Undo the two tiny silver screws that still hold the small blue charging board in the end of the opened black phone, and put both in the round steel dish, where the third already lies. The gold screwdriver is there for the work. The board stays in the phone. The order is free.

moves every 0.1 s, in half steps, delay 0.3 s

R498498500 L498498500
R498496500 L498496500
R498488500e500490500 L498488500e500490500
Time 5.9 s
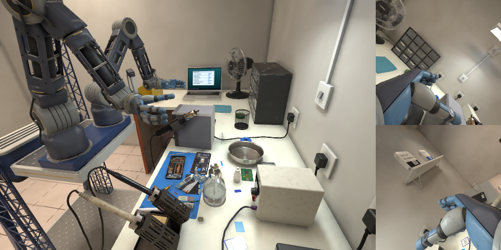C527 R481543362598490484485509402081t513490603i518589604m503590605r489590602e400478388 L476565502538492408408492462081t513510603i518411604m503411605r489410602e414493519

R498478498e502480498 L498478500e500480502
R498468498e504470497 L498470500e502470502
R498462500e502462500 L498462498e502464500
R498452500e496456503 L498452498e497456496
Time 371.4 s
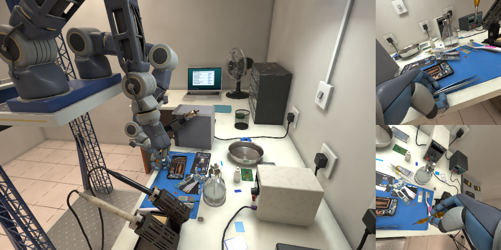C527 R469586367474593527562538431000t516533603i521546605m505545605r491532550e446455388 L461632401502587450400502499007t515475591i515446591m506463562r492466555e471525445

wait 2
Lt500495500i501505501m500500501
hold
Lt500496500i501505500
Lt500502499i500506499
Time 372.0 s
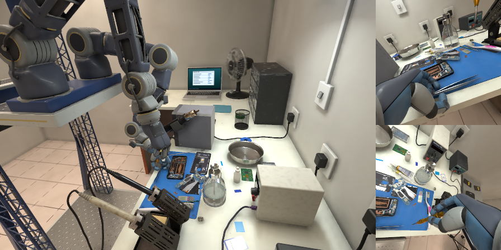C527 R469586367474593527562538431000t516533603i521546605m505545605r491532550e446455388 L461633401502587451400502500007t515475591i515446591m505463562r492466555e471525445

Li500506499
hold
Lt500500499i500501500
Lt500497499i500501499m500500499r500500499
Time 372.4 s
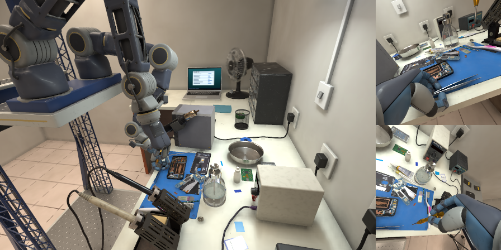C527 R469586367474593527562538431000t516533603i521546605m505545605r491532550e446455388 L461632401501587451400501500002t515473591i516452592m505463562r491466555e471525445

Lm500500498r500500498
Li500502499m500500497r500500498
Lt500498500r500500498
Lm500500498r500499498
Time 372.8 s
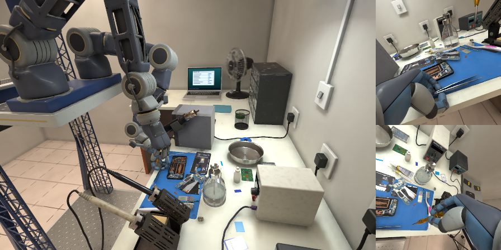C527 R469586367474593527562538431000t516533603i521546605m505545605r491532550e446455388 L461633401502587451400502499001t515473590i516455591m505464561r492466555e471525445

Lt500498500
Li500502499
Lr500500499
hold
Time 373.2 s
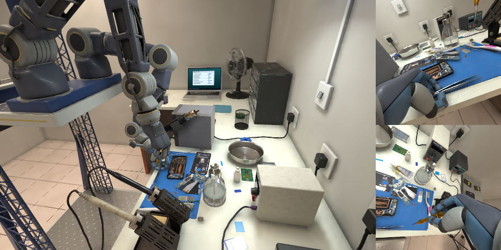C527 R469586367474593527562538431000t516533603i521546605m505545605r491532550e446455388 L461633401501587450400501500000t515471589i516456591m505464559r491466552e471525445

Li500502500
hold
Lt500498500
hold
